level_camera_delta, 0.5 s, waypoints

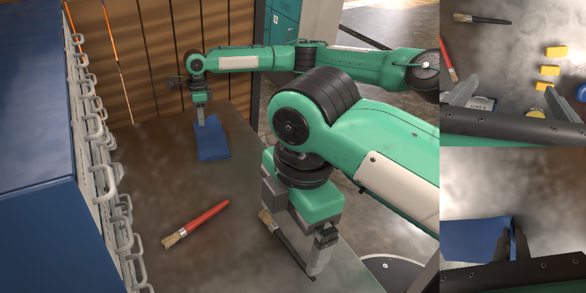R -84 652 905, 4 98 -19, -17 19 97, 9. L 90 391 270, 0 100 0, 38 0 -93, 110. Camera 673, -2 65 76, 100 3 0

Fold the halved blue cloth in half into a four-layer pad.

R505449476520499503497 L499500500
